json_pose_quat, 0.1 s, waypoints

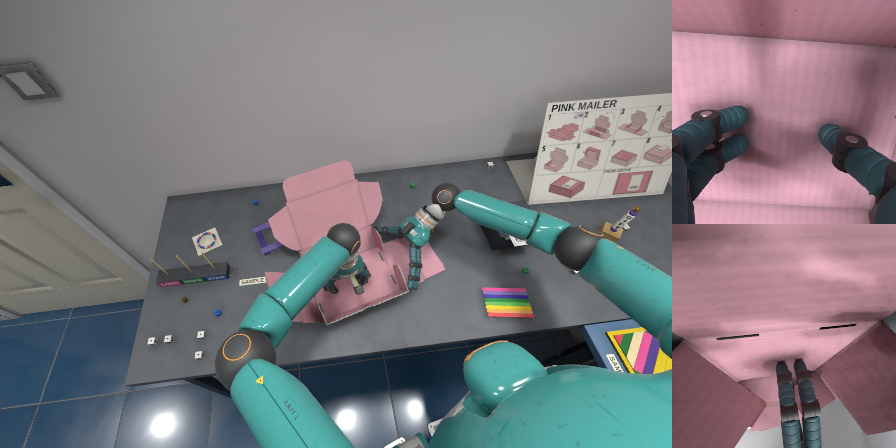R 510 1 27, -16 72 -68, -99 -12 10, 126, tips 0 -102 125, 12 101 129, -12 102 129. L 490 133 19, 0 -1 -100, -2 100 -1, 50, tips 0 34 145, 12 -33 147, -12 -34 146. Base. Camera 146 251 848, 54 -16 -83, -36 -93 -5
{"right": {"position": [0.510, 0.001, 0.027], "rotation": [0.228, -0.672, 0.623, 0.329], "gripper": 0.126, "thumb": [0.000, -0.102, 0.125], "index": [0.012, 0.101, 0.129], "middle": [-0.012, 0.102, 0.129]}, "left": {"position": [0.490, 0.133, 0.019], "rotation": [0.002, 0.012, -1.000, 0.003], "gripper": 0.050, "thumb": [0.000, 0.034, 0.145], "index": [0.012, -0.033, 0.147], "middle": [-0.012, -0.034, 0.146]}, "base": [0.000, 0.000, 0.000]}

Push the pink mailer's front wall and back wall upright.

{"right": {"position": [0.497, 0.008, 0.021], "rotation": [0.267, -0.686, 0.609, 0.294], "gripper": 0.125, "index": [0.012, 0.102, 0.128], "middle": [-0.012, 0.102, 0.128]}, "left": {"position": [0.490, 0.134, 0.007], "rotation": [0.004, 0.013, -1.000, -0.001], "gripper": 0.054, "index": [0.012, -0.035, 0.147], "middle": [-0.012, -0.041, 0.148]}}
